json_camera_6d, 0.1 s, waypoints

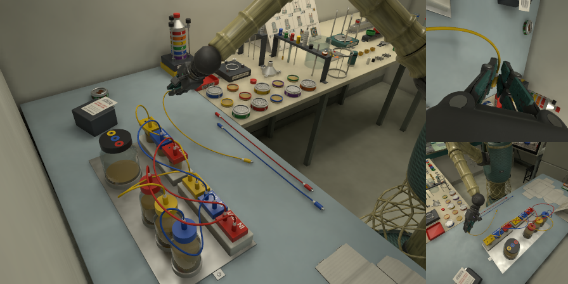R -138 -194 1175, -52 25 81, -26 -96 13, 11. Camera 737, 1 -78 -63
{"arm": {"position": [-0.138, -0.194, 1.175], "rotation": [-0.812, 0.140, -0.567, -0.257, -0.957, 0.132], "gripper": 0.011}}

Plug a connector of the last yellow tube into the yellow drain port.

{"arm": {"position": [-0.145, -0.191, 1.135], "rotation": [-0.775, -0.175, -0.607, 0.076, -0.980, 0.185], "gripper": 0.000}}
